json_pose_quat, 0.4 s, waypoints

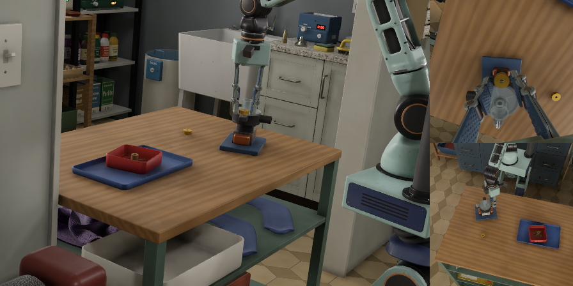R 504 63 1012, 0 -1 -100, 66 75 0, 36. Base. Camera -704 1561 1469, 63 -72 -28, -73 -68 10
{"arm": {"position": [0.504, 0.063, 1.012], "rotation": [0.003, 0.351, 0.936, -0.002], "gripper": 0.036}, "base": [0.000, 0.000, 0.000]}

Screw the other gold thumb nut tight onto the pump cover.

{"arm": {"position": [0.512, 0.063, 1.047], "rotation": [0.003, 0.299, 0.954, -0.001], "gripper": 0.039}}
